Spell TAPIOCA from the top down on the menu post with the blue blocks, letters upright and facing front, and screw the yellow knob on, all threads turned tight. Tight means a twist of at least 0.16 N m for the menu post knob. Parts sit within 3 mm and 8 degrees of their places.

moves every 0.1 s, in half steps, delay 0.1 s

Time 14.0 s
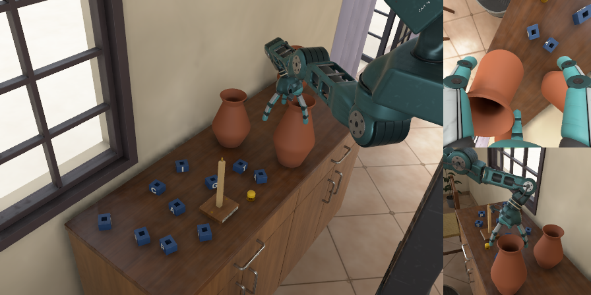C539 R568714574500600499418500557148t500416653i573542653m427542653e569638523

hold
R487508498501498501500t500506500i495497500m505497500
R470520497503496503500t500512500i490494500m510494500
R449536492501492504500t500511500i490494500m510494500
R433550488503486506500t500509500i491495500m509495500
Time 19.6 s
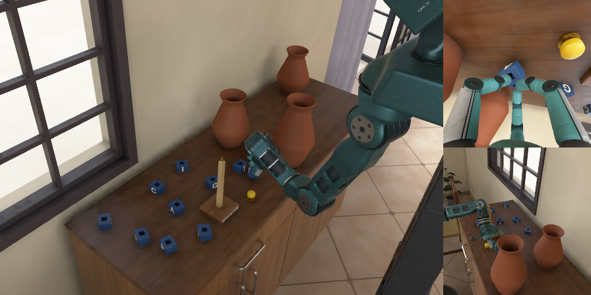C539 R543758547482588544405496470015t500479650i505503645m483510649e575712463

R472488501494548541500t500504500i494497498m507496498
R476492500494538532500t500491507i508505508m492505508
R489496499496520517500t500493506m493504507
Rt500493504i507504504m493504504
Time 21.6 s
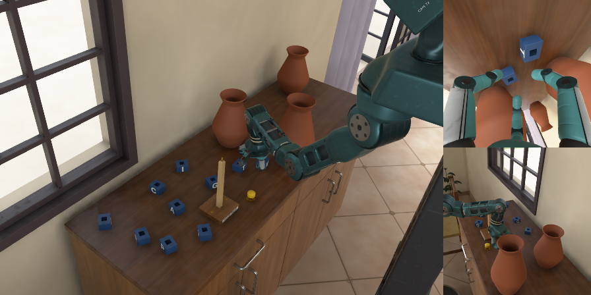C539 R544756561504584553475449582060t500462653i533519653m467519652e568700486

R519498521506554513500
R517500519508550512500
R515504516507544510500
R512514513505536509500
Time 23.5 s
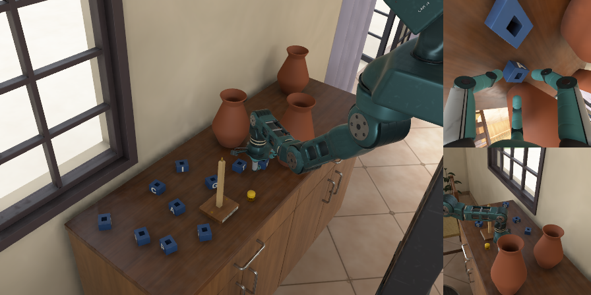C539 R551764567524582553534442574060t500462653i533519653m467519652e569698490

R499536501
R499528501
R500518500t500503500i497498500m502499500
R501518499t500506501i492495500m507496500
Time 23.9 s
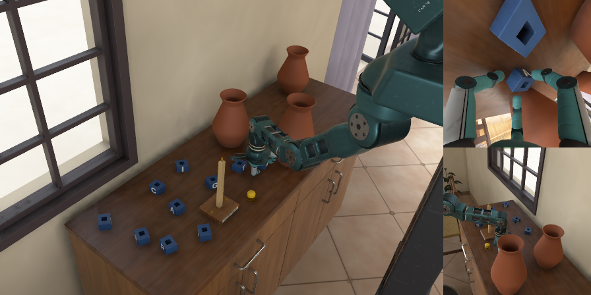C539 R550770567523582553534442574057t500466651i533519653m467519652e569696492

R501518501t500509501i489494499m510494500
R503516503t500508502i489493500m510494500
R503512503t500508502i498499500m501499500
Rt500499501i497498498m504498498
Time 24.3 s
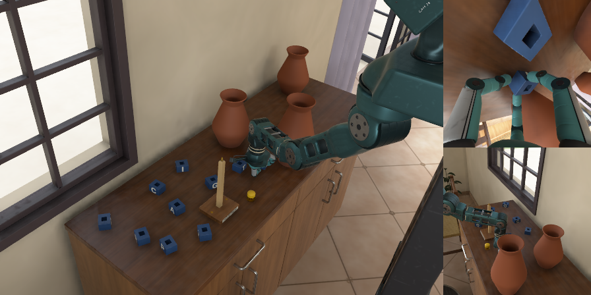C539 R550772567523582553534442574037t500481651i526515654m473516654e568696492

Rt500501498i488493494m513493494
Rt500506494i478487489m523487489
Rt500513493i472484485m529483485
R500502500t500511494i472484485
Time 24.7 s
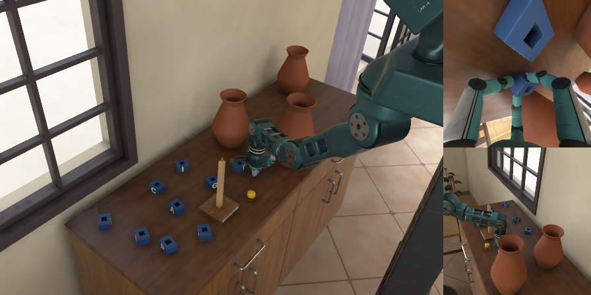C539 R551773567523582553534442574033t500485649i525514652m474515652e568696492

Rt500505498
hold
R500498500t500499501
R500478500500500503500
R499456499501504507500
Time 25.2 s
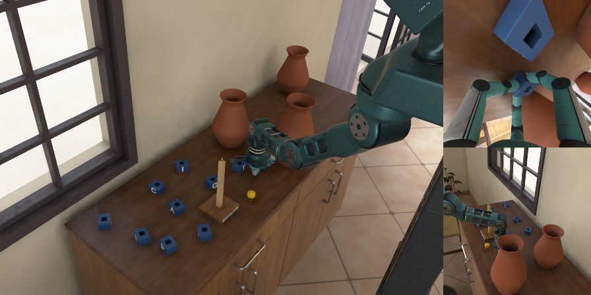C539 R551772567524582553534442574026t500494644i525514652m475515652e568696492

R499454490499512523500
R500464482497520538500
R498478477496524549500
R497490476493528555500
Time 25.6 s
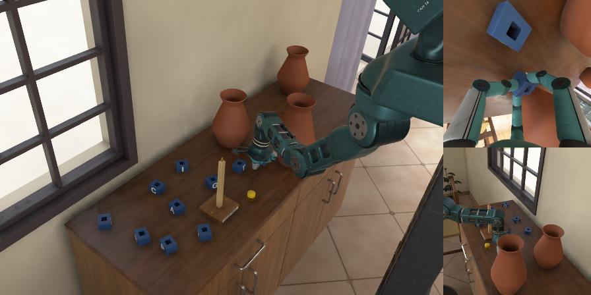C539 R550765566517584551545448572026t500494644i525514652m475515652e574701487

R497496476490530558500
R496496477487530557500
R496494477484530554500
R496492474482530554500
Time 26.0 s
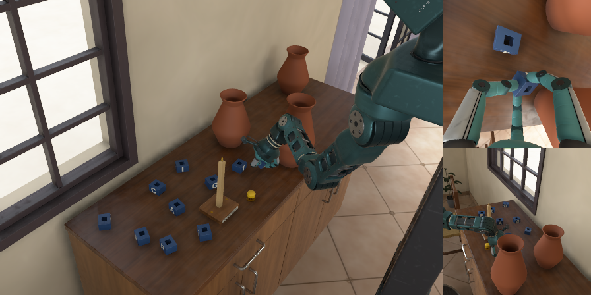C539 R548762560487589544578482559026t500494644i525514652m475515652e583707480

R496492474479530554500
R496492474476530554500
R494494476475528552500
R494498476472526550500
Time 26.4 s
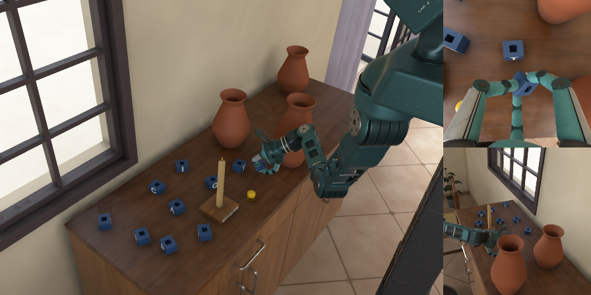C539 R547761555464586537589519542026t500494644i525514652m475515652e589710475

R494498476469526549500
R496500474466526549500
R496502477468522545500
R495504480470518538500
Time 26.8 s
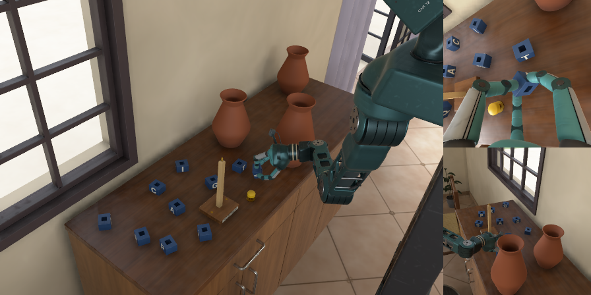C539 R545760548437573527577563511026t500494644i525514652m475515652e592711471

R495510483474514531500
R496518487479510524500
R498526491486506515500
R499526496494502508500
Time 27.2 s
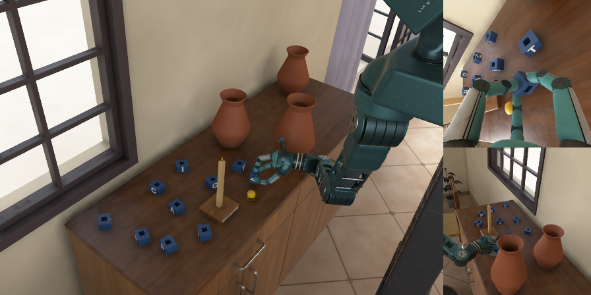C539 R544762544423560522559580488026t500494644i525514652m475515652e594711471

R500516500
hold
hold
hold
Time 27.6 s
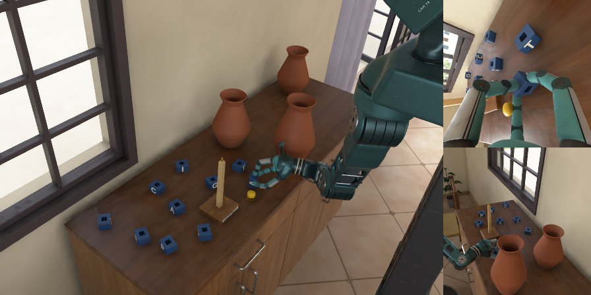C539 R544765544421558521556582486026t500494644i525514652m475515652e594710475

Rm527485486
Rt500493503i480489491m519489491
Rt500479507i496498498m504497498
Rt500471507i507504500m493504500
Rt500476504i509505500m492505500
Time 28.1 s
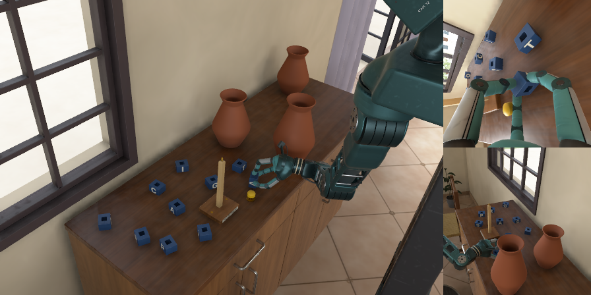C539 R544765544421558521556582486033t500485648i525515652m474515652e594710474

Ri509505501m492505501
Ri504502500m496502500
hold
Rm501500500
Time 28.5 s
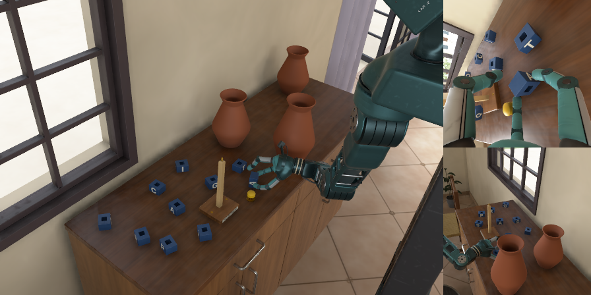C539 R544765544421558521556582486061t500462652i534519653m466519652e594710474

hold
R501498499
R509492498
R520484495
R534470490499500496500
R543458488496500490500
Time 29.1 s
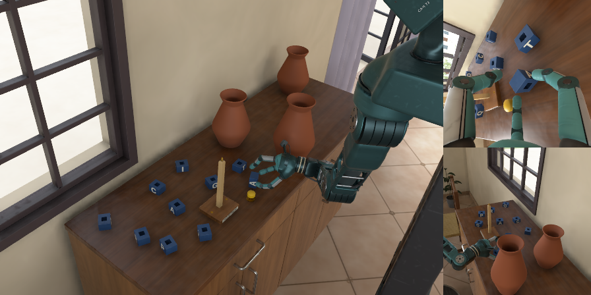C539 R547763543421558521557581486061t500462652i534519652m467519652e595711472

R530452492492500473500
R510454496488498454500
R490458501487500444500
R478466506485500441500
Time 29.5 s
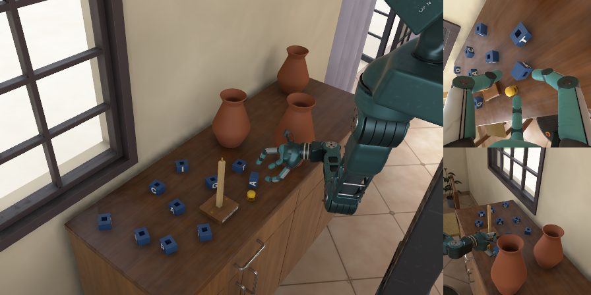C539 R552753541439578516575563481061t500462652i534519652m467519652e594713464

R473470508483500440500
R473472508483500440500
R473474508485500441500
R470476508486502440500
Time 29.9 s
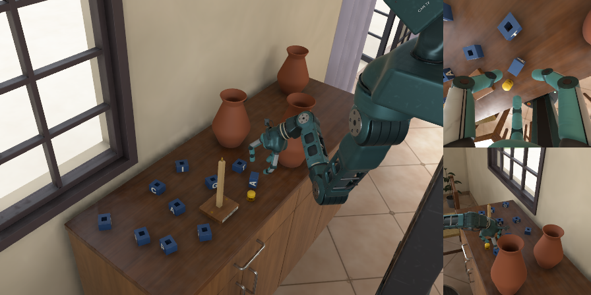C539 R548748543480598505595521476061t500462652i534519652m467519652e587711471

R470478508485502438500
R470478508483500440500
R471480507486500445500
R476484506488500451500
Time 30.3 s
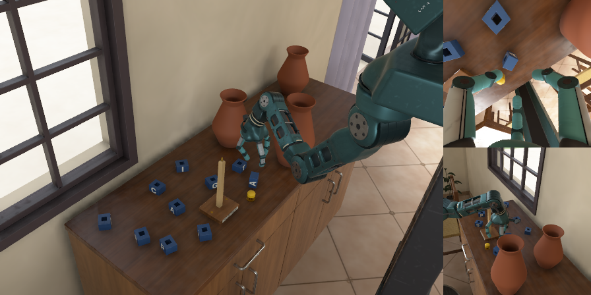C539 R543743544519598495595480476061t500462652i534519652m467519652e573702484

R480488505491500460500
R484488503493500468500
R489490502494500476500
R491494502497498484500
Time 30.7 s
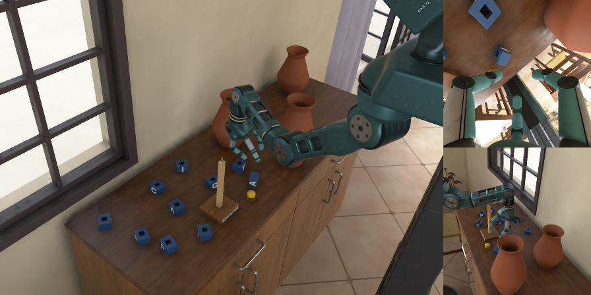C539 R539740545551585487582447479061t500462652i534519652m467519652e560691493

R496498501499498493500
hold
R500500500
hold
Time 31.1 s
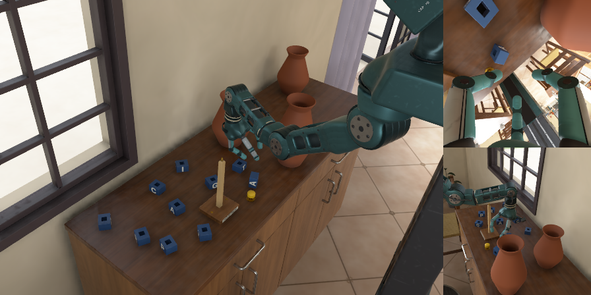C539 R538739545556582486579443480061t500462652i534519652m467519652e556688494

hold
R500508500e500506503
R500524500e500522503
R500540500e499536501
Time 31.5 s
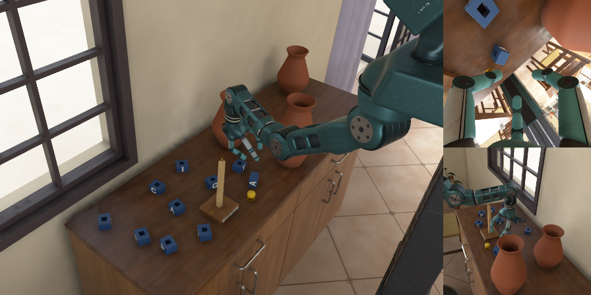C539 R538741545556582486580443480061t500462652i534519652m467519652e556688494

R500550500e500540500
R500546500e499538501
R500538500e499536501
R500532500e499536501
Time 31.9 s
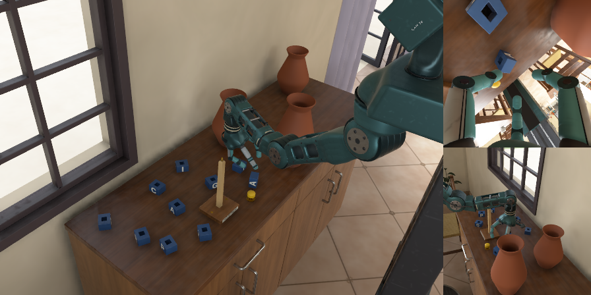C539 R538751545556582486579443480061t500462652i534519652m467519652e556696494

R500532500e499536501
R500526500e499536501
R500512500e499524501
hold
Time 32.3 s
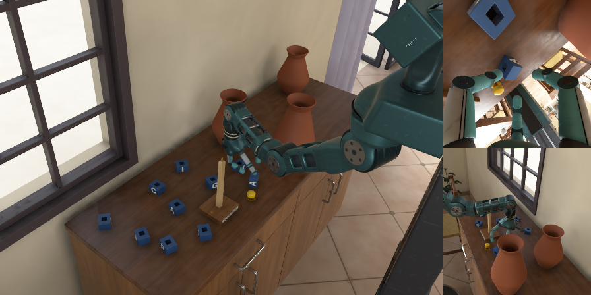C539 R538757545556582486580443480061t500462652i534519652m467519652e556704494

hold
hold
hold
hold
R500504500499500499500
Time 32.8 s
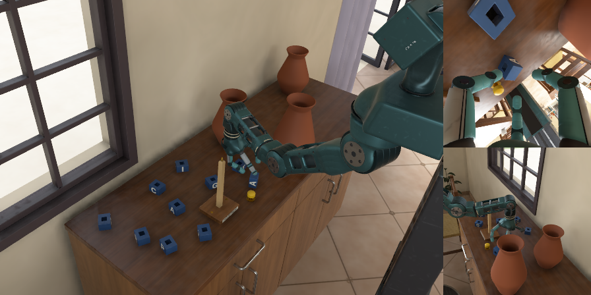C539 R538757545556582486580443480061t500462652i534519652m467519652e556705494

R500518500
R500534500
R499542499
R500540500
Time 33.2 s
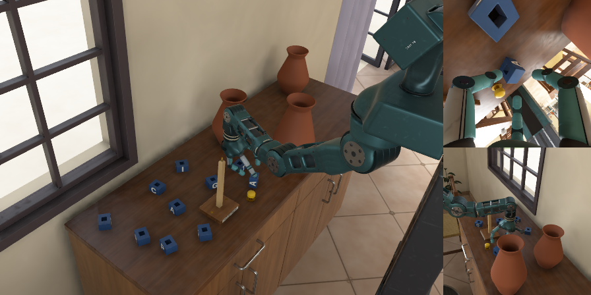C539 R538761545556582486579442480061t500462652i534519652m467519652e556705495

R500530500
R500522500t500502500i498499500m502499500
R500516500t500507500i493496500m507496500
R500514500t500511500i490494500m510494500
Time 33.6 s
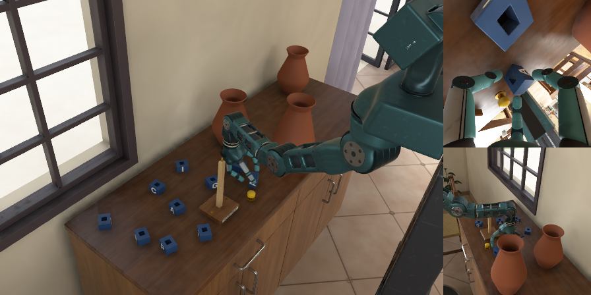C539 R538768545556581486579442480060t500462652i533519652m467519652e556705495

R500510500t500511500i490494500m510494500
R500508500t500511500i490494500m510494500
Rt500511501i501501500m499500500
Rt500511501
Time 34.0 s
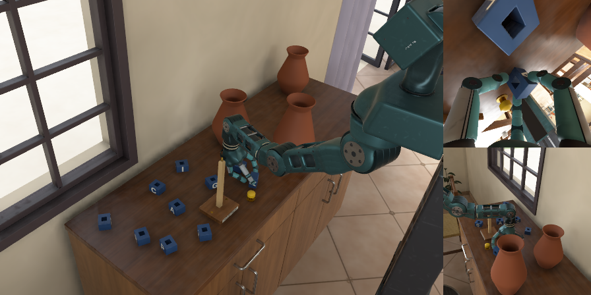C539 R538770545556582486579442480041t500475652i526515654m474515654e556704495

Rt500501498i490494496m510494496
Rt500505494i480488491m520488491
Rt500511491i471483486m529483485
Rt500513493i470483484m530483484
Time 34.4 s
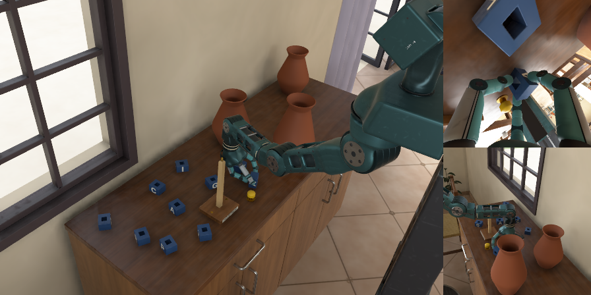C539 R538770545556582486579442480034t500483650i526515653m475515653e556705495

R500498500t500507496
R500480500t500502499m529483484
R501462499500502503500
R504454499503502519500
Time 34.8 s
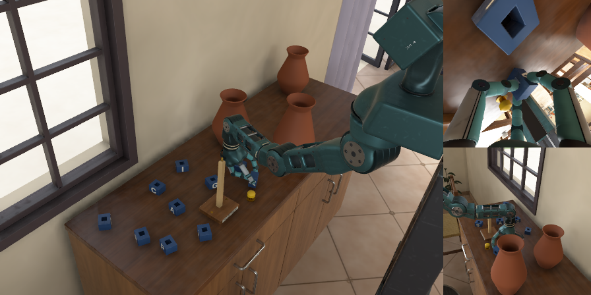C539 R538769545556582486579442480026t500494644i525515652m475514653e556705495

R509456498507500534500
R513470496512500546500
R514484495514500555500
R514494495514500557500
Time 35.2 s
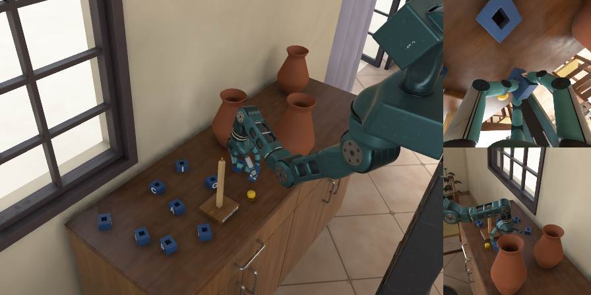C539 R539760545536593491590463477026t500494644i525515652m475514653e565714489

R514500498514500557500
R513502499514502557500
R513502496514502557500
R513506496514500557500
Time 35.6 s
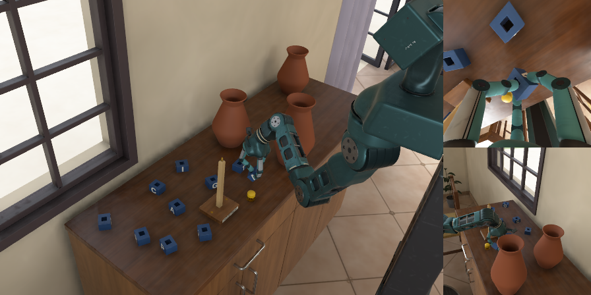C539 R541760544493600502597508475026t500494644i525515652m475514653e580724479

R512508495514498557500
R510512496514500557500
R510514496513500556500t500500501
R509516498511500552500t500500501
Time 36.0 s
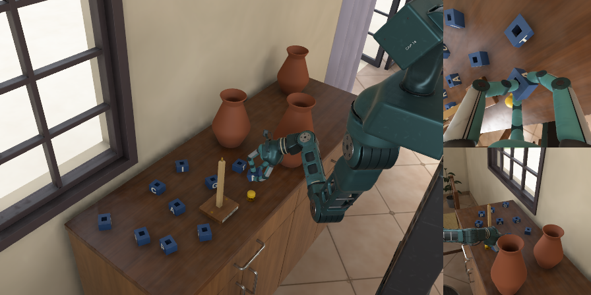C539 R542760544456589511587545478026t500494644i525515652m475514653e589730468

R507518499510500544500t500501500
R507526499510500534500t500501499
R504532499507500526500
R501530499503500516500
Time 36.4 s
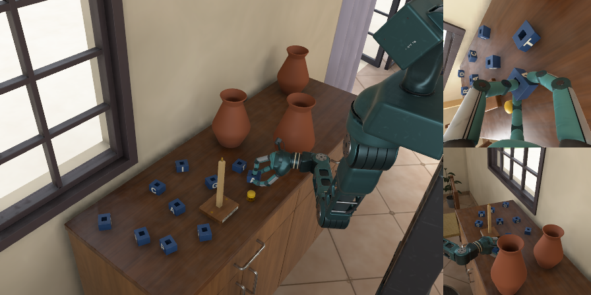C539 R543765544426564518562576484026t500494645i525515652m475514653e593731465

R501524499503500506500
R500514500501500501500
hold
hold
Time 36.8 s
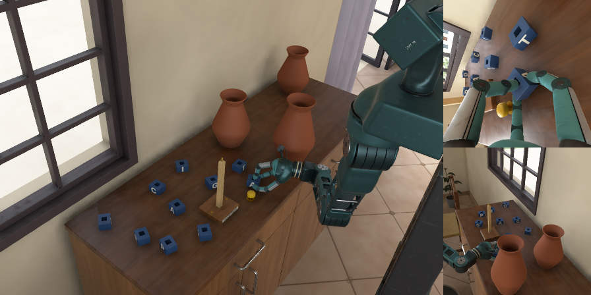C539 R544770543421558520556581485026t500494645i525515652m475514653e594730467

hold
Ri484491494m516491494
Ri499500500m501500500
Rt500499500i501500500m499500500
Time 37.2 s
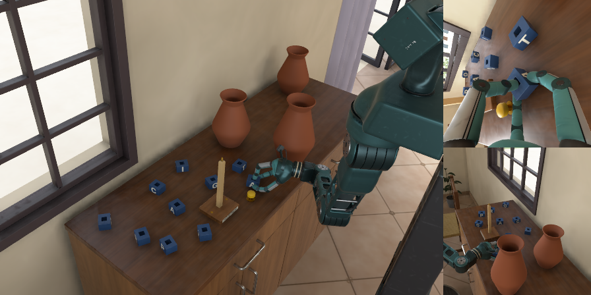C539 R544770544421558519556581485027t500494645i526515653m475515653e594730467

Rt500498500i501501499m499501499
Rt500497500i501501499m499500499
Rt500496501i501501500m499501500
Rt500483505i507504500m494504500
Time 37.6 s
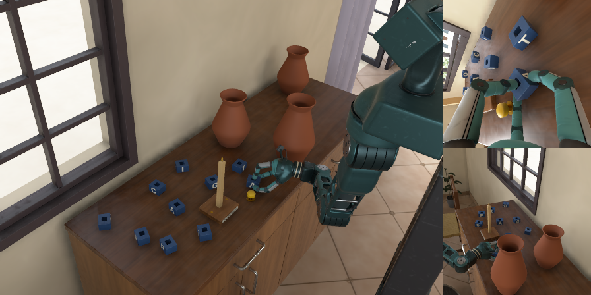C539 R544770543421558519556581485032t500491644i528516652m472516653e594730467

Rt500476506i509505500m491505500
Rt500478506i507504500m493504500
Rt500486503i502501500m498501500
Ri498499500m502499500
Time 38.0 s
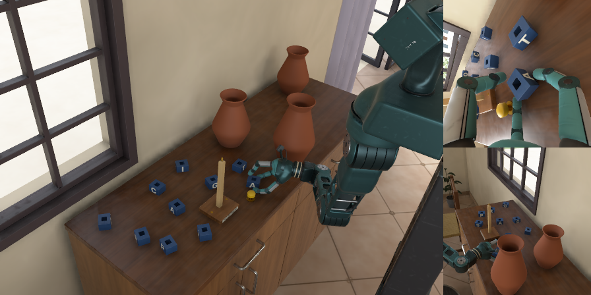C539 R544770543421558519556581485058t500469651i535520653m465520653e594730467

Rt500497501
Ri498499500
hold
R504496499t500499500
R514490495
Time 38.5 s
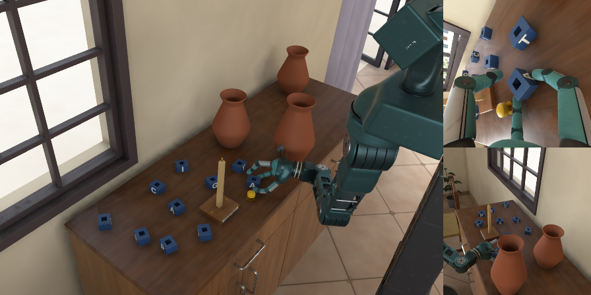C539 R544770543421558519556581485060t500462653i534519653m467519653e594730467

R523478490497500500500
R528460486494500500500
R499456484489498497500
R448466485481494493500
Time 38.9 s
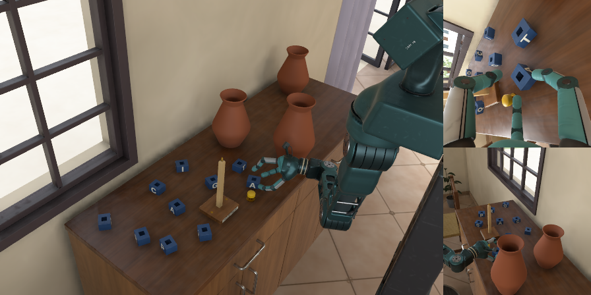C539 R548763541421559518557580483060t500462653i534519653m467519653e595731464

R410478487475492490500t500498500i502501500m498501500
R397486490474492492500
R396488492474494492500t500498500
R398490492475494490500
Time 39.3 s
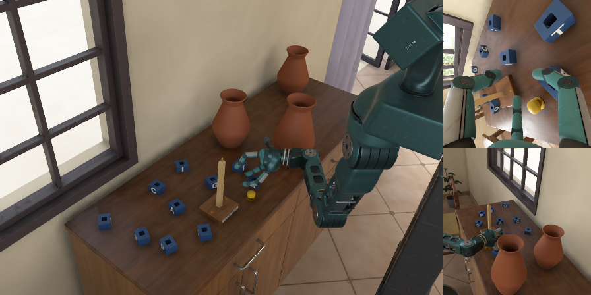C539 R532759538425566504563573473063t500460653i535520653m466520653e590731466

R400490490477494489500
R399490486477492489500
R399490481477492489500
R402490472478494485500
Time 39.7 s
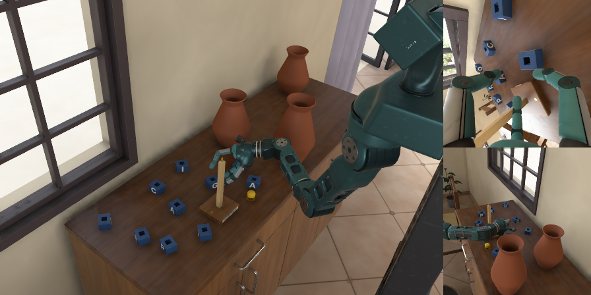C539 R507757535432571484571560463065t500459653i535520653m465520653e581727474

R406490461481494482500
R413490449483492481500
R424492442484492479500
R434494438488492478500
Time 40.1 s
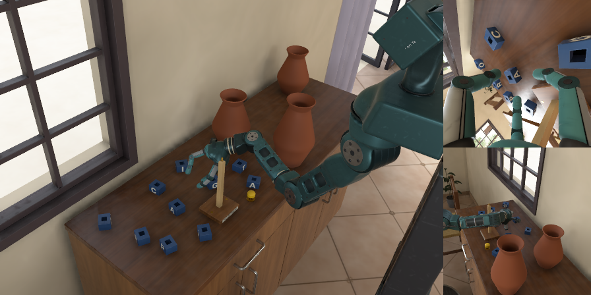C539 R490756527442576471579546460065t500459653i535520653m465520653e570722479

R446502443491494481500
R460512453494494487500
R475520466496496490500
R487522482
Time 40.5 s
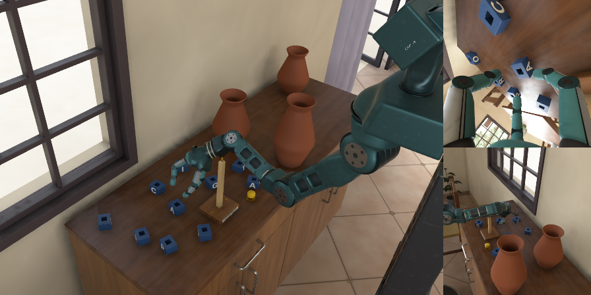C539 R478757514455581463587531461065t500459653i535520653m465520653e561720478

R496518493
hold
R500502500500500500500
hold
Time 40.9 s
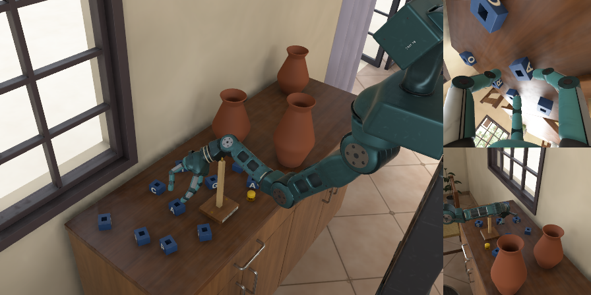C539 R476760512457582462588529462065t500459653i535520653m465520653e560720477

hold
R503518500500502500500
R504538499500504500500
R504542499500504500500
R500536500
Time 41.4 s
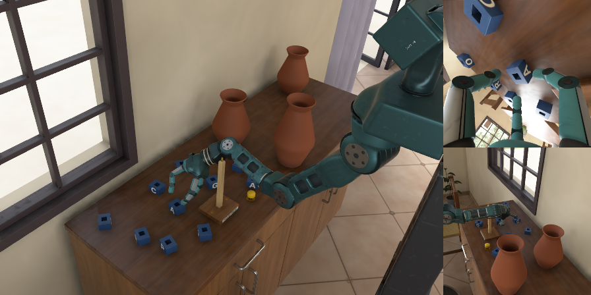C539 R476764512457582462587528460065t500459653i535520653m465520653e560720476

R500528500
R500518500t500503500i497498500m503498500
R500516500t500509500i494497501m508495500
R499518499t500512500i491495501m511494500
